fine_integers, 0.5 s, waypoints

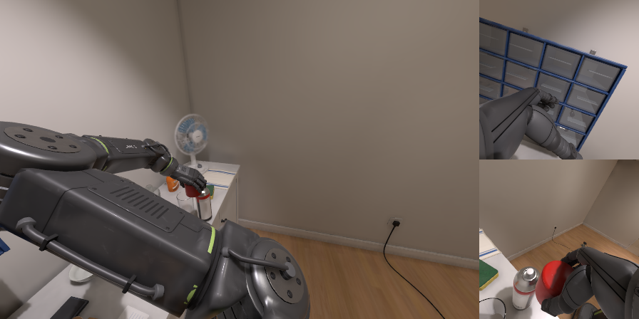R 356 -545 1023, 9 -31 -95, -96 -26 0, 57, tips 13 6 104, 17 75 105, 3 75 105, -11 71 102, -24 72 92. L 498 -90 1232, 45 -74 -49, -87 -48 -8, 81, tips 13 10 103, 18 -89 104, 3 -90 105, -11 -90 102, -24 -88 86. Camera 74 -90 1374, 20 -88 -43, -98 -22 0
35642,-54494,102311,23195,-17720,3853,5680,1273,566,10432,1723,7472,10535,319,7541,10544,-1051,7089,10226,-2353,7159,9188,49757,-9048,123202,20221,-12552,12412,8060,1266,1031,10332,1773,-8902,10426,333,-8951,10525,-1053,-9010,10210,-2362,-8790,8572

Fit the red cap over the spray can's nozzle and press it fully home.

35571,-60770,102625,23248,-17623,3900,4183,1282,1944,10333,1781,6613,10557,337,7086,10529,-1040,6907,10216,-2358,7162,9186,49801,-9229,123167,20223,-12556,12417,8060,1266,1031,10332,1773,-8902,10426,333,-8951,10525,-1053,-9010,10210,-2362,-8790,8572
